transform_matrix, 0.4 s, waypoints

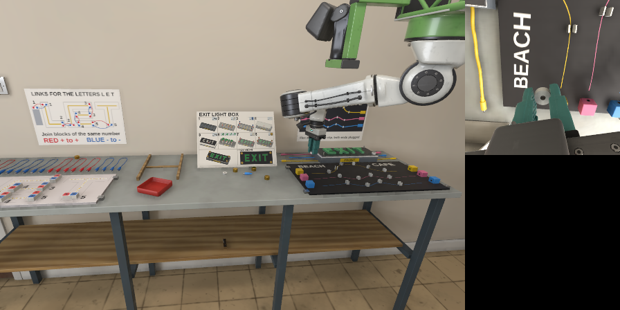R 829 47 112, 0 0 -100, -96 -27 0, 20. Base. Camera -303 583 537, 93 -11 -36, -11 -99 2
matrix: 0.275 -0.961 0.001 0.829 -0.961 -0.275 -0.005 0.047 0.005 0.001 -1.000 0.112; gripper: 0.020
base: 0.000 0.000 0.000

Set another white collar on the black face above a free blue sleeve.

matrix: 0.275 -0.961 -0.001 0.829 -0.961 -0.275 -0.006 0.046 0.005 0.003 -1.000 0.112; gripper: 0.000
base: 0.024 -0.061 0.000
